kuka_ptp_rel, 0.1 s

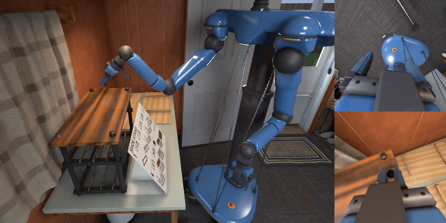R joints 13 44 96 -20 -100 18, 692 -429 1162, 51 -45 -73, -66 -75 0, 23. L joints 6 -32 115 0 -83 0, 232 231 712, 0 0 -100, 10 -100 0, 94. Torso joints 675. Base. Camera 915 614 1549, -45 -74 -50, -85 53 -1

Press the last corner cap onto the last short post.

R: PTP_REL {A1 -0.07, A2 0.04, A3 -0.15, A4 -0.06, A5 0.06, A6 0.05}
R: GRIP(0.0)
L: PTP_REL {A1 0.10, A2 0.09, A3 -0.08, A4 0.02, A5 -0.04, A6 -0.10}
SET_base({forward 0.0, left -16.2, turn_left 3.52})
